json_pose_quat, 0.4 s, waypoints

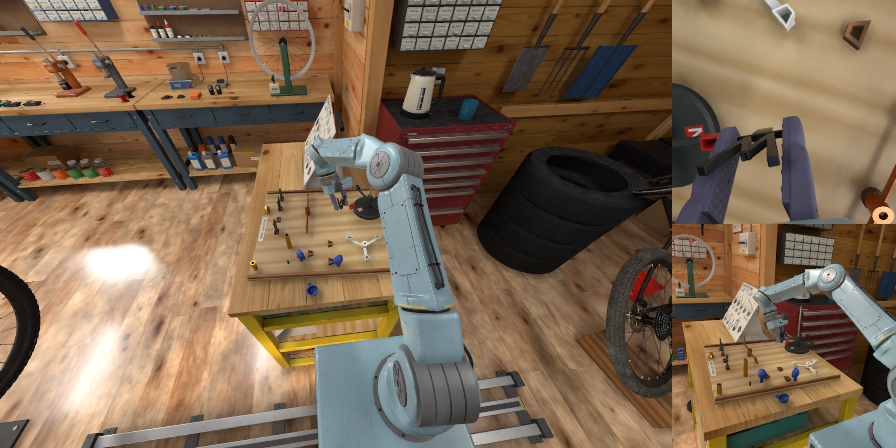R 608 102 105, -44 -22 -87, -44 90 0, 31. Base. Camera 18 175 662, 67 -8 -74, -11 -99 0
{"arm": {"position": [0.608, 0.102, 0.105], "rotation": [0.250, 0.220, -0.941, 0.060], "gripper": 0.031}, "base": [0.000, 0.000, 0.000]}

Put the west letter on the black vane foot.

{"arm": {"position": [0.599, 0.052, 0.111], "rotation": [0.227, 0.460, -0.850, 0.124], "gripper": 0.001}}
